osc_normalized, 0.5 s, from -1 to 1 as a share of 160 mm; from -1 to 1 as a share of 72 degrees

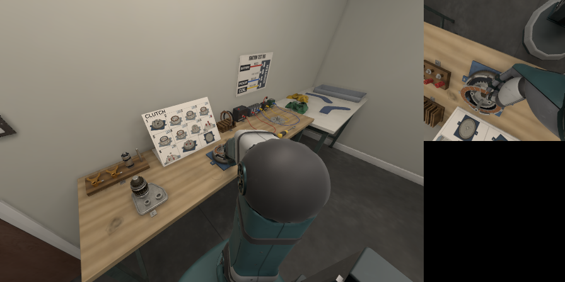R 454 -251 80, 89 -34 -32, -36 -6 -93, 0, tips 17 41 123, 27 52 125, 8 53 125. Base. Head -32 37. Camera 14 127 592, 68 -42 -60, -53 -85 0

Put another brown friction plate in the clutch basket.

[0.001, -0.001, -0.018, 0.000, 0.000, 0.000, 0.99, 0.010, -0.013, 0.017, 0.000, 0.007, 0.003, 0.005, 0.006, 0.005, 0.000, 0.000, 0.000, 0.000, 0.000]
